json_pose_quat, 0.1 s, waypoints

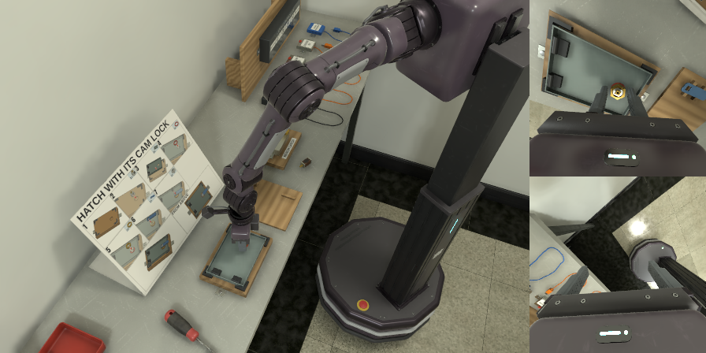R 375 -398 1038, 0 0 -100, -100 0 0, 110. L 119 607 902, 0 0 -100, 78 -63 0, 36. Base. Camera -464 971 2025, 51 -38 -78, -60 -80 1
{"right": {"position": [0.375, -0.398, 1.038], "rotation": [0.001, -0.707, 0.707, -0.001], "gripper": 0.110}, "left": {"position": [0.119, 0.607, 0.902], "rotation": [0.001, 0.902, 0.431, -0.002], "gripper": 0.036}, "base": [0.000, 0.000, 0.000]}

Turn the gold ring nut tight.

{"right": {"position": [0.374, -0.398, 1.037], "rotation": [0.001, -0.713, 0.701, -0.001]}, "left": {"position": [0.119, 0.608, 0.902], "rotation": [0.002, 0.903, 0.430, -0.002], "gripper": 0.024}}
